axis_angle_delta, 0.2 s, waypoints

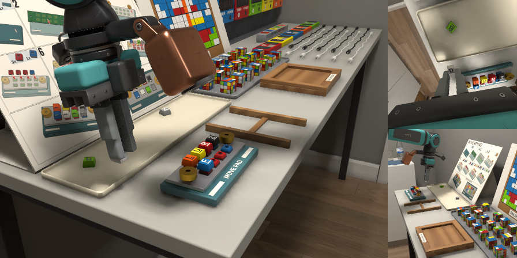R 455 626 65, -19 -9 -98, 42 -91 0, 15. Camera 20 819 293, 74 -54 -40, -59 -81 -1

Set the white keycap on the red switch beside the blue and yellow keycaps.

position: -3.0 -6.6 0.8; rotation: -0.02 0.02 1.00 0.9; gripper: 1.3
